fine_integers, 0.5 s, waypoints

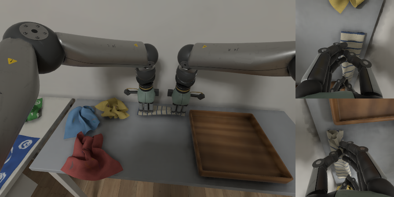R 643 -91 48, 14 2 -99, -99 2 -14, 0, tips 0 -15 144, 23 -4 145, 0 2 147, -23 -2 145. L 642 55 49, 13 -1 -99, 99 -1 13, 0, tips 0 5 145, 23 -2 146, 0 -9 148, -23 -1 146. Base. Camera 140 7 550, 75 7 -66, 9 -100 0
64345,-9105,4831,-21247,21610,-1293,0,0,-1500,14375,2303,-415,14486,0,194,14740,-2303,-153,14505,64162,5462,4894,21551,21374,1314,0,0,529,14511,2303,-192,14555,0,-850,14850,-2303,-131,14615,0,0,0

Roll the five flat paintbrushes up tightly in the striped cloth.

64371,-9133,4935,-21305,21539,-1306,0,0,-1022,14188,2303,-388,14477,0,-274,14506,-2303,-189,14480,64176,5477,4890,21601,21280,1412,0,0,344,14463,2303,-290,14592,0,-302,14644,-2303,-284,14563,19,1,0
